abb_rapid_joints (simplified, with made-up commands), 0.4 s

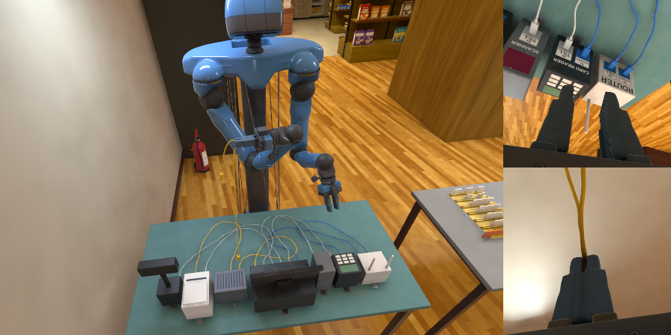R joints -46 33 112 -125 -110 28, 413 -116 640, 13 -99 3, 99 13 0, 3. L joints 8 -3 129 -5 -97 8, 477 287 273, 45 14 -88, -30 95 0, 28. Torso joints 835. Base. Camera 1226 -125 1195, -76 5 -64, 11 99 -5
T_ROB_R: MoveAbsJ [-46.5,33.3,111.6,-124.5,-110.0,28.1], v10, fine, tool0;
T_ROB_R: g_MoveTo 3.2;
T_ROB_L: MoveAbsJ [7.6,-3.0,128.5,-4.7,-97.4,8.3], v10, fine, tool0;
T_ROB_L: g_MoveTo 28.2;
Set_torso [835.0];
Set_base [0.0,0.0,0.0];

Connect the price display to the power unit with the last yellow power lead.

T_ROB_R: MoveAbsJ [-45.6,31.9,113.0,-123.0,-110.8,28.9], v40, fine, tool0;
T_ROB_R: g_MoveTo 0.3;
T_ROB_L: MoveAbsJ [7.5,-3.0,128.5,-4.8,-97.4,8.4], v10, fine, tool0;
Set_base [0.1,-0.1,0.0];
